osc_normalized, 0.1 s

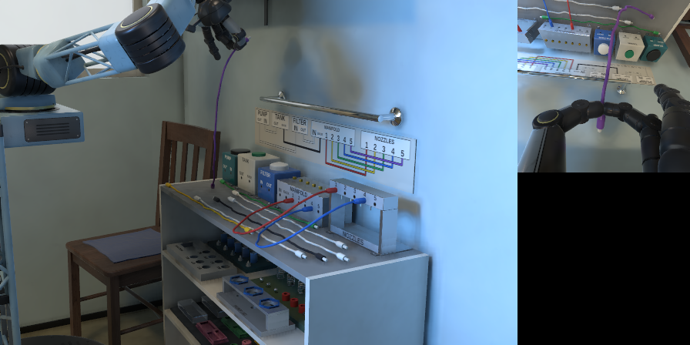R 637 -126 477, 61 -1 -79, 1 100 -1, 0, tips 0 -11 158, 30 94 177, 0 6 160, -30 94 177. Camera -273 -1701 491, 52 83 -21, 85 -53 0

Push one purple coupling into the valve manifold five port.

[-0.010, -0.108, -0.104, 0.022, 0.092, -0.038, 1.00, 0.000, 0.000, 0.000, 0.000, 0.000, 0.000, 0.000, 0.000, 0.000, 0.000, 0.000, 0.000]
